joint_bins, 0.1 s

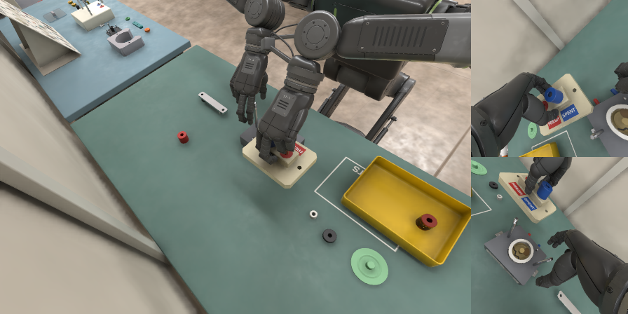R joints 129 35 -103 120 -103 68 -107, 471 -58 128, -1 0 -100, 96 30 -1, 81, tips 15 -2 125, 24 94 125, 6 94 126, -10 40 66, -22 39 59. L joints 133 27 -107 100 -99 77 -110, 557 94 169, 0 12 -99, -100 1 0, 32, tips 15 -23 124, 23 -70 125, 6 -70 125, -10 -43 56, -22 -42 51. Torso joints 176. Base. Camera 795 287 606, -31 -47 -83, -71 69 -13

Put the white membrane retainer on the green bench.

125 119 128 125 124 127 133 215 128 128 128 128 128 128 128 128 128 128 128 128 128 128 128 122 133 125 122 123 121 119 46 128 128 128 128 128 128 128 128 128 128 128 128 128 128 128 128 128 128 128
